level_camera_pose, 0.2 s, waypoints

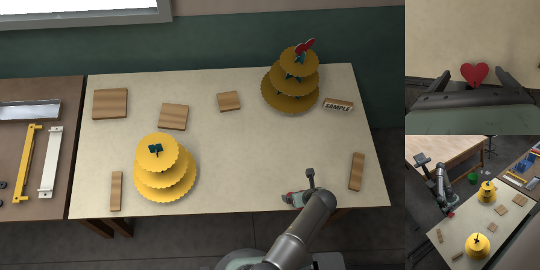R 318 1240 362, -7 92 38, 98 -1 21, 108. Base. Camera 1314, -3 90 44, 100 3 0
R579810341493592538598499521108 B500500500

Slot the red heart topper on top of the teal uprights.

R581811338494594534599500516108 B501500500
